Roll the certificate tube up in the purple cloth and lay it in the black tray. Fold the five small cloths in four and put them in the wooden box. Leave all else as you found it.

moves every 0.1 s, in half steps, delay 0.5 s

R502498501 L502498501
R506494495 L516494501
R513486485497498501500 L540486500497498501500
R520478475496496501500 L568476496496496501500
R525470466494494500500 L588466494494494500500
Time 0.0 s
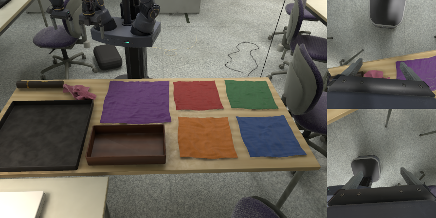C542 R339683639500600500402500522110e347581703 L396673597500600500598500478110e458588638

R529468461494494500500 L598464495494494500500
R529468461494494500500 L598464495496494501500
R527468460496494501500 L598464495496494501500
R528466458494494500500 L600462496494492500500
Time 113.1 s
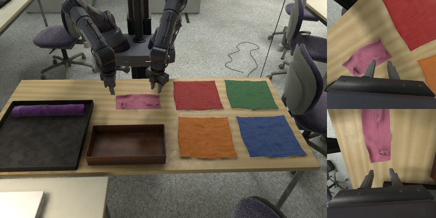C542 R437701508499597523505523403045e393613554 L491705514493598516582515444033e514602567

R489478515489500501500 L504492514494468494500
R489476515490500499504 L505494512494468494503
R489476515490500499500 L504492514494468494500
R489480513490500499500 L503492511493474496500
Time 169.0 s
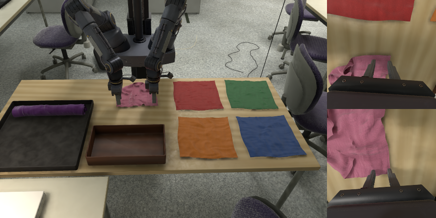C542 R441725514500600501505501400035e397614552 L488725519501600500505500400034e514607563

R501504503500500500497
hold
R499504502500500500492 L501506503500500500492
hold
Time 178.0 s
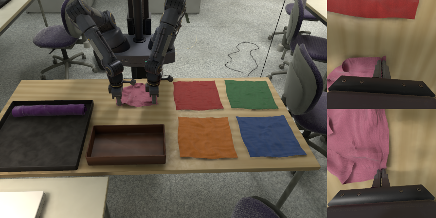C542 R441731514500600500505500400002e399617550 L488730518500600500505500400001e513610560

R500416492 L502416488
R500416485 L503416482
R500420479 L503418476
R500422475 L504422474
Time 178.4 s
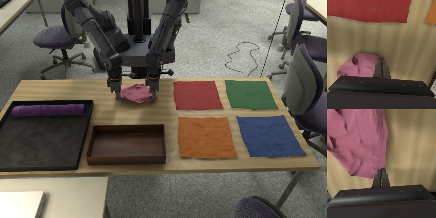C542 R440718514500600500505500400002e396610556 L489719518500600500505500400001e515603566

R500420473 L503422471
R500420473 L503420471
R499424468 L502424467
R502428461 L502428459
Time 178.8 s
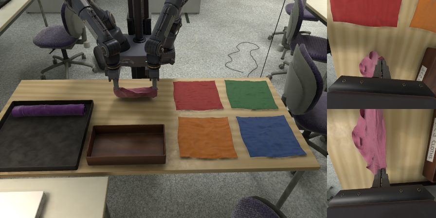C542 R440700512500600500505500400002e394603562 L489701515500600500505500400001e518596573

R503440451 L504440449
R503450444 L503448442
R502462453 L502462453
R500474466 L502474467
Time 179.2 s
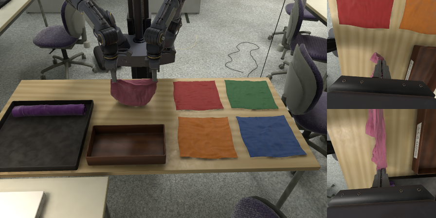C542 R440686507500600500505500400002e394600565 L490686510500600500505500400001e519594576

R501486484 L501486484
R500494494 L500494494
R500498500
R499498502
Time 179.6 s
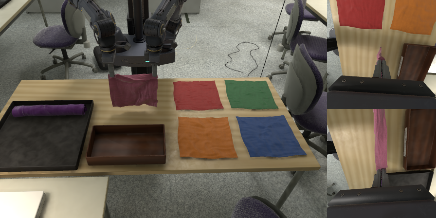C542 R441672498501600500505500400002e398602562 L490672500500600500505500400001e516597572

hold
hold
L501498503
hold
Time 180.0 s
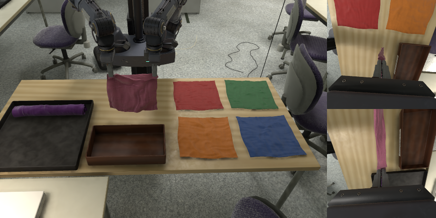C542 R441667491500600500505500400002e401605559 L491667494500600500505500400001e515600569

hold
hold
hold
hold
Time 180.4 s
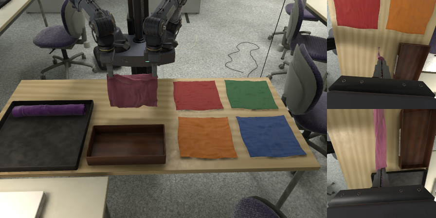C542 R441667491500600500505500400002e401605559 L491667494500600500505500400001e515600569

hold
hold
hold
hold
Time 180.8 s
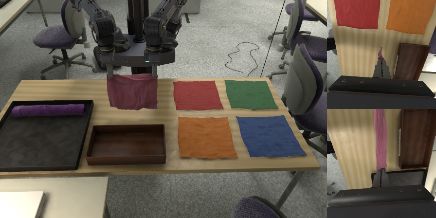C542 R441667491500600500505500400002e401605559 L491667494500600500505500400001e515600569

hold
R501514496 L501514496
R500532492 L500532492
R498548493 L500550494
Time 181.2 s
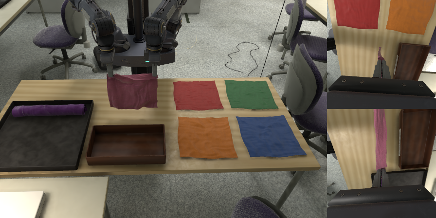C542 R441667491500600500505500400002e401605559 L491667494500600500505500400001e515600569

R499558502 L501558503
R500558519e483510493 L501558517
R498556533 L501556532
R497550543 L499550544
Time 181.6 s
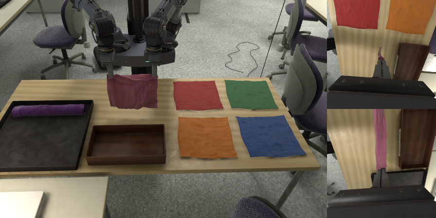C542 R441668491500600500505500400002e401605559 L491668494500600500505500400001e515601568

R497546549 L499546550
R498544552 L498544552
R496544553 L498544554
R496544553 L496542553
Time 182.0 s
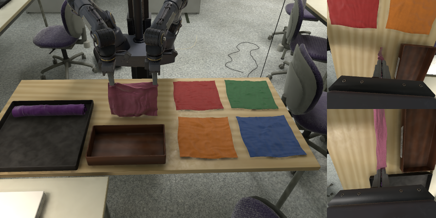C542 R441680491500600500505500400002e400608557 L491680493500600500505500400001e515603566

R498544554 L497544556
R499542556 L497542556
R497538556 L497540556
R496538560 L498538560
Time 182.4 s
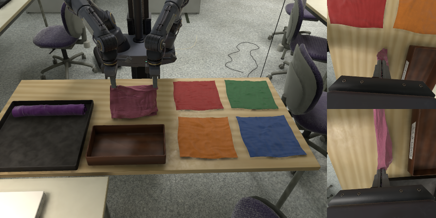C542 R440691501500600500505500400002e395605559 L490691503500600500505500400001e517599570

R496536560 L498536560
R497534562 L497534562
R497532562 L497532562
R497534562 L497532562
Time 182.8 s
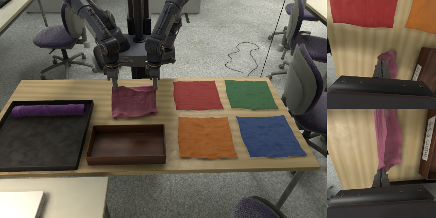C542 R440699510500600500505500400002e393603562 L490699513500600500505500400001e518597573

R498532558 L498532558
R498524546 L498524546
R498516533 L498516533
R498508518 L498508518
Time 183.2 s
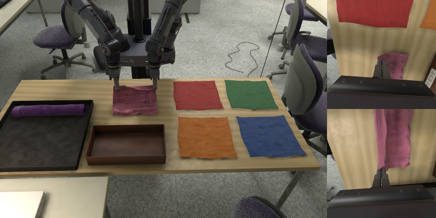C542 R439707522500600500505500400002e392601564 L489707525500600500505500400001e518595575

hold
R501500503
hold
L501500503
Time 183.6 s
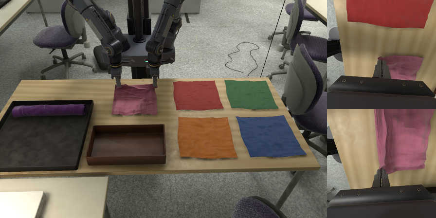C542 R438715535500600500505500400002e393599566 L489715538500600500505500400001e516594576

R499498502
hold
hold
hold
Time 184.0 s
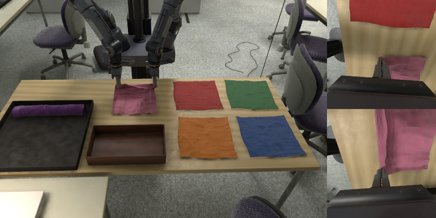C542 R438716537500600500505500400002e394599566 L488716540500600500505500400001e516593576

hold
R499494483 L497494482
R497490461 L497490461
R498490445 L498490445
R498492439 L498492439
R497498436 L497498436
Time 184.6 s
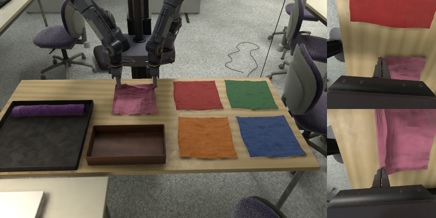C542 R438716537500600500505500400002e394599566 L488716540500600500505500400001e516593576

R498504432 L498504432
R498518434 L498518434e485538460
R498528439 L498528439
R497536451 L497534451
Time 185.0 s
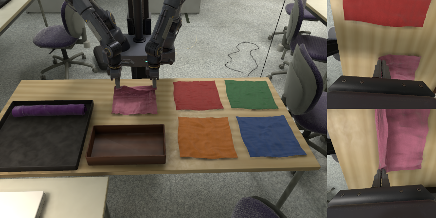C542 R438715530500600500505500400002e393601564 L488715533500600500505500400001e516595574

R498540460 L498538460
R498538474 L498538474
R500536487 L500536487
R501530498 L501530498
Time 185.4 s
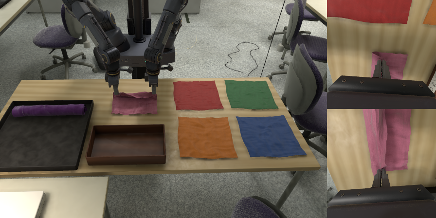C542 R438716516500600501505501400002e394607558 L488716519500600500505500400001e515602567

R501526504 L501528504
R501518504 L501520504
R499512504500500500510 L501516504500500500510
R499504502
